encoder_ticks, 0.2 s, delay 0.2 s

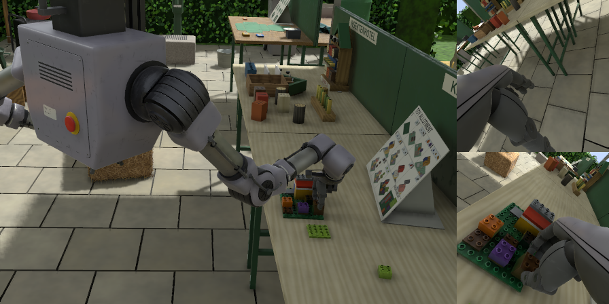R joints 37 3 61 29 -71 -47, 650 -218 45, 1 1 -100, 73 68 1, 26, tips 15 27 124, 22 68 125, 5 67 125, -12 43 56, -28 40 51. L joints -39 59 111 24 -30 37, 345 483 25, 0 0 -100, -100 0 0, 96, tips 15 12 123, 26 -105 124, 5 -106 125, -16 -106 122, -40 -102 103. Torso joints 490. Base. Camera -589 -907 819, 69 60 -40, 67 -74 4
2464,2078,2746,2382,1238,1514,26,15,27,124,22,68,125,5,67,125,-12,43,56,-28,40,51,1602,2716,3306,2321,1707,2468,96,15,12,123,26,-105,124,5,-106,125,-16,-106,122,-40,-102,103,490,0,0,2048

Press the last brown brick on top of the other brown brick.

2469,2079,2740,2380,1234,1515,31,15,23,124,23,72,125,5,71,125,-12,43,56,-27,39,51,1601,2718,3307,2320,1707,2470,96,15,12,123,26,-105,124,5,-106,125,-16,-106,122,-40,-102,103,490,0,0,2048
